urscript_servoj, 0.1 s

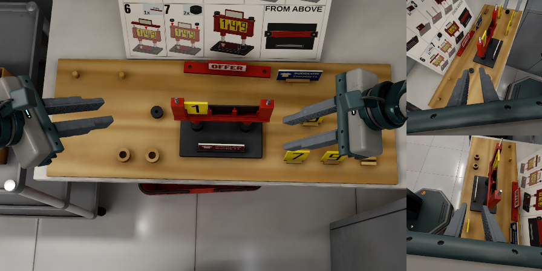R joints 82 55 -90 114 -74 56 -38, 536 -144 178, -2 60 -80, 100 0 -3, 36. L joints 58 60 -53 128 -99 65 2, 548 183 234, 32 -56 -76, -87 -50 0, 24. Torso joints 840. Base. Camera 314 -18 1040, 24 3 -97, 3 -100 -3
servoj([1.4279, 0.9610, -1.5743, 1.9971, -1.2982, 0.9689, -0.6591]) # right
rq_move(184) # right
servoj([1.0084, 1.0531, -0.9297, 2.2390, -1.7248, 1.1410, 0.0358]) # left
rq_move(207) # left
set_torso([0.840])
set_base([0.000, 0.000, 0.0000])

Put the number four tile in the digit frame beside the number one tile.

servoj([1.3679, 1.0272, -1.5668, 1.8561, -1.1938, 1.0078, -0.9074]) # right
servoj([1.0109, 1.0523, -0.9294, 2.2383, -1.7231, 1.1436, 0.0364]) # left
set_torso([0.839])
set_base([0.000, 0.000, -0.0001])
